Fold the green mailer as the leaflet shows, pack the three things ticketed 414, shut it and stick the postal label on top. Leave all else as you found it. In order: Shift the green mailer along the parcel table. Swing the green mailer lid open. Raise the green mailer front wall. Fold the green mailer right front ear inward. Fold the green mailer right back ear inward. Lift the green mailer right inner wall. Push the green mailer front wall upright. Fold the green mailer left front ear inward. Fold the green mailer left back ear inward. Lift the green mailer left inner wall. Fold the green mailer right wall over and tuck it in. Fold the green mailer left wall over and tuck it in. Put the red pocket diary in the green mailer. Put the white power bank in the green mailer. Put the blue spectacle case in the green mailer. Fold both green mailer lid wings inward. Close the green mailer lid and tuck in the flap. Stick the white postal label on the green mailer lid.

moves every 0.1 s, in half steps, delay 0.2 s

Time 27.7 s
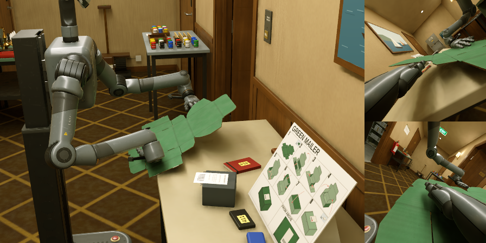C521 R461718676491592537493462592028t558603574i533642596m506653602r477651588e394667595 L511697759515585450478553582028t558397574i533359598m506347601r478356597e418660782

Rm500494506r502484519 L424454493499512523500i500498498
Rm500496504r502483520 L418464493502506518500
Rm500498502r502481522 L414472492506504513500
Rm500502498r502479523 L411484493510504508500
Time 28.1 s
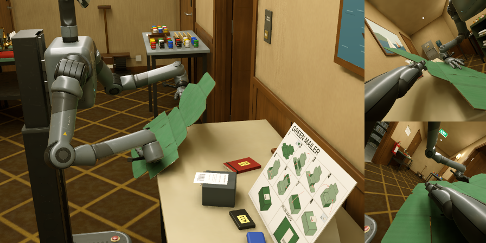C521 R460718676492592538491461592025t558603574i533642596m506647607r477652586e394667595 L495685757494585448477550584028t558397574i533358597m506347601r478356597e410660787

Rm500505495r503478524 L410496491509504503500
Rm500506495r503476525 L408508490511504499500
Rm500504496r503474526 L410518491511504498500i500501501
Rm500503497r503473526 L417534491510502495500
